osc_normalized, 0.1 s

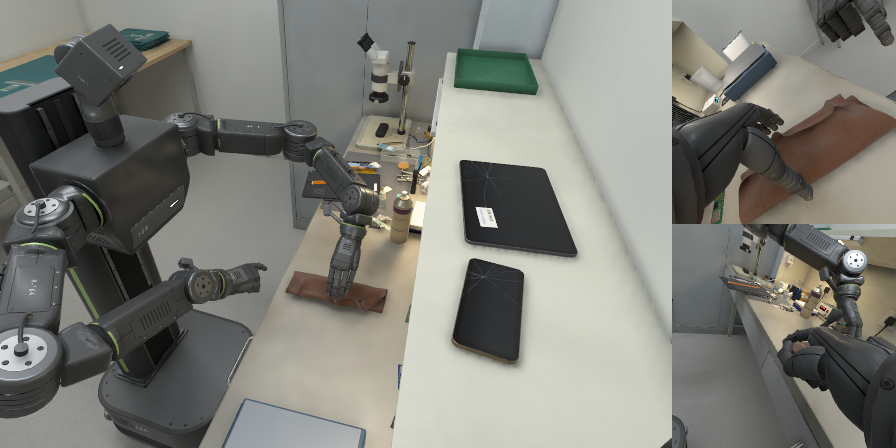R 360 -29 797, -13 40 -91, 62 75 24, 0, tips 28 65 79, 24 92 102, 5 34 53, -8 32 49, -18 31 46. L 558 56 798, -9 -1 -100, -4 100 -1, 81, tips 13 11 103, 18 -89 104, 3 -90 105, -10 -90 102, -23 -85 87. Base. Camera 775 -613 1525, -25 75 -62, 95 32 1

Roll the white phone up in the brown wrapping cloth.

[0.000, 0.000, 0.000, 0.000, 0.000, 0.000, 1.00, 0.000, 0.000, 0.000, 0.000, 0.000, 0.000, 0.000, 0.000, 0.000, 0.000, 0.000, 0.000, 0.000, 0.000, 0.000, -0.003, 0.000, -0.042, 0.000, 0.000, 0.000, -1.00, 0.000, 0.000, 0.000, 0.000, 0.000, 0.000, 0.000, 0.000, 0.000, 0.000, 0.000, 0.000, 0.000, 0.000, 0.000, 0.000, 0.000, 0.000]
